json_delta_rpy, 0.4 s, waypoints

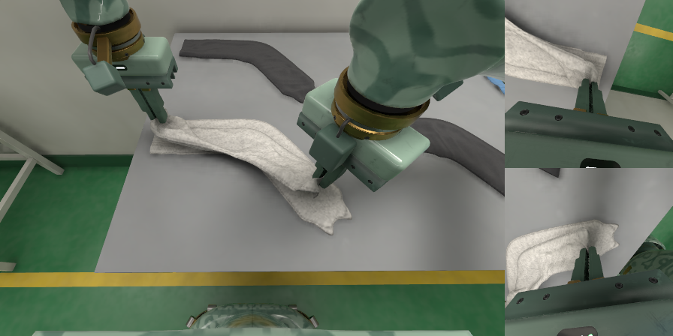R 393 -103 210, -1 1 -100, -80 -60 0, 4. L 520 167 202, 0 -1 -100, 1 100 -1, 3. Base. Head 0 60. Camera 257 0 471, 50 0 -87, 0 -100 0

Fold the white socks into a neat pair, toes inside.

{"right": {"position": {"x": 0.6, "y": 0.0, "z": 4.4}, "grip": 0.01}, "left": {"position": {"x": 0.6, "y": 0.0, "z": 4.3}, "rotation": {"roll": 0.1, "pitch": 0.0, "yaw": 0.0}, "grip": 0.00}, "head": {"pan": 0.0, "tilt": -0.1}}
